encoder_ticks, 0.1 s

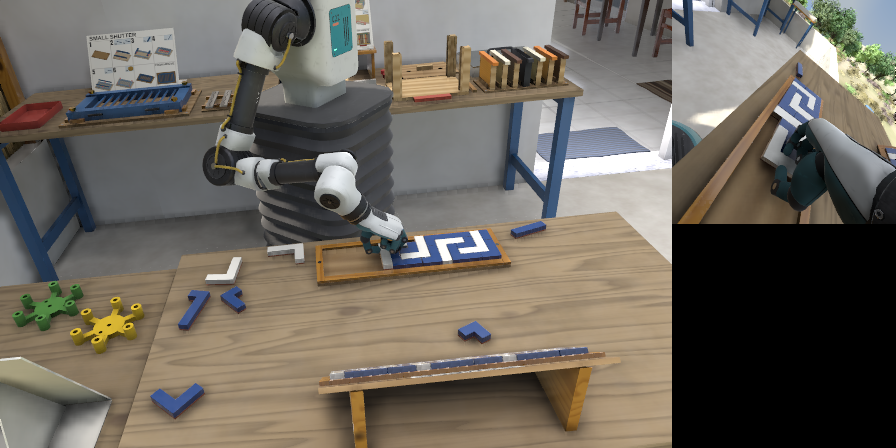R joints -18 25 122 44 -70 -29, 322 -231 841, -4 4 -100, 75 66 0, 8, tips 18 30 107, 18 62 108, 7 45 63, -10 42 56, -22 41 51. Torso joints 423. Base. Camera 863 -1068 1536, -54 66 -52, 80 59 -8
1846,2327,3440,2545,1247,1718,8,18,30,107,18,62,108,7,45,63,-10,42,56,-22,41,51,423,0,0,2048

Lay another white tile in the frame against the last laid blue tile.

1846,2326,3440,2545,1247,1718,6,18,30,106,18,62,108,7,45,63,-10,42,56,-21,41,51,423,0,0,2048
